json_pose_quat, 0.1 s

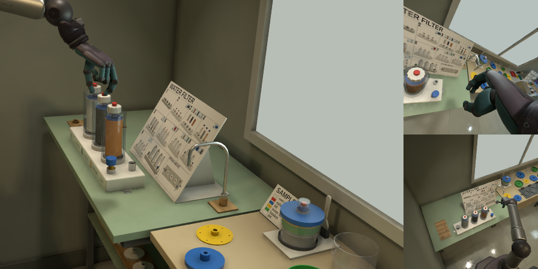R 503 -233 330, -2 -4 -100, 85 -52 0, 26, tips 15 26 124, 24 67 126, 6 67 126, -10 40 66, -21 39 60. Base. Camera 88 -1597 744, 46 82 -35, 89 -46 8
{"arm": {"position": [0.503, -0.233, 0.330], "rotation": [0.012, 0.872, 0.489, -0.018], "gripper": 0.026, "thumb": [0.015, 0.026, 0.124], "index": [0.024, 0.067, 0.126], "middle": [0.006, 0.067, 0.126], "ring": [-0.010, 0.040, 0.066], "little": [-0.021, 0.039, 0.060]}, "base": [0.000, 0.000, 0.000]}

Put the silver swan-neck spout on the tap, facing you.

{"arm": {"position": [0.501, -0.232, 0.331], "gripper": 0.027, "thumb": [0.015, 0.025, 0.125], "ring": [-0.010, 0.040, 0.065], "little": [-0.021, 0.039, 0.059]}, "base": [0.020, -0.006, 0.000]}
